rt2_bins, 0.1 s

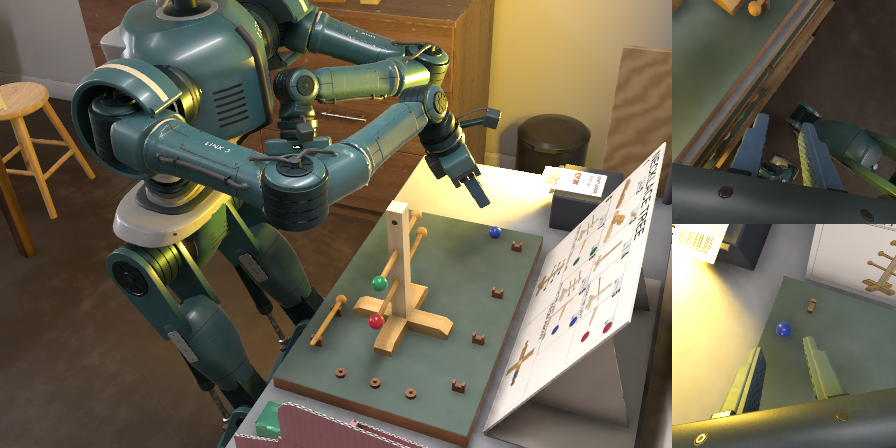R 514 78 131, 40 28 -88, 54 -84 -3, 37. L 238 -52 121, 18 -42 -89, -92 -40 0, 30. Base. Camera 777 -987 853, -37 72 -58, 91 41 -6

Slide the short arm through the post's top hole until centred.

0 132 131 118 127 128 129 169 128 128 128 128 128 128 185 128 128 128
